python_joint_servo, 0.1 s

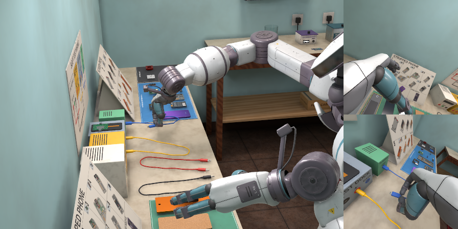R joints 138 60 -107 101 65 -87 117, 800 -409 66, 8 19 -98, 34 -93 -15, 0, tips 23 45 134, 27 70 136, 9 56 78. L joints 22 60 57 142 76 -80 88, 530 411 322, 52 -63 -57, -77 -64 0, 119, tips 21 14 152, 30 -130 154, 6 -130 154. Torso joints 284. Base. Camera 466 1207 891, 15 -89 -42, -99 -15 -3
right.servo_j([2.405, 1.041, -1.870, 1.769, 1.143, -1.511, 2.039])
right.gripper.move(0.000)
right.move_thumb(0.023, 0.045, 0.134)
right.move_index(0.027, 0.070, 0.136)
right.move_middle(0.009, 0.056, 0.078)
left.servo_j([0.386, 1.055, 0.997, 2.472, 1.321, -1.390, 1.538])
left.gripper.move(0.119)
left.move_thumb(0.021, 0.014, 0.152)
left.move_index(0.030, -0.130, 0.154)
left.move_middle(0.006, -0.130, 0.154)
torso.move(0.284)
base.move(0.000, 0.000, 0.000)

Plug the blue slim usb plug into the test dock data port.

right.servo_j([2.376, 0.972, -1.860, 1.698, 1.169, -1.575, 2.164])
right.move_thumb(0.025, 0.054, 0.129)
right.move_index(0.029, 0.062, 0.131)
left.servo_j([0.384, 1.054, 0.995, 2.472, 1.319, -1.388, 1.537])
